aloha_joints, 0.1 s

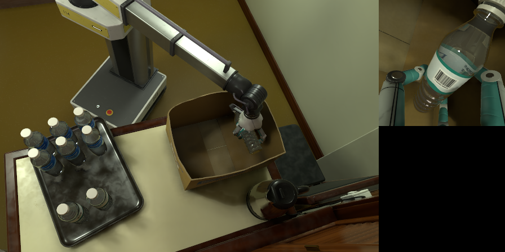R joints -79 214 214 1 -75 -56, 226 915 76, 4 25 -97, -71 68 15, 78, tips 0 -37 147, 41 24 147, -47 32 148. Torso joints 735. Camera 764 809 1090, -40 -11 -91, -47 88 9
[-1.378, 0.214, 0.214, 0.010, -1.314, -0.985, 0.55, 0.000, -0.037, 0.147, 0.041, 0.024, 0.147, -0.047, 0.032, 0.148, 0.735]

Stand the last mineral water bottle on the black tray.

[-1.378, 0.214, 0.214, 0.010, -1.311, -0.985, 0.45, 0.000, -0.015, 0.139, 0.035, 0.009, 0.145, -0.045, 0.019, 0.147, 0.763]
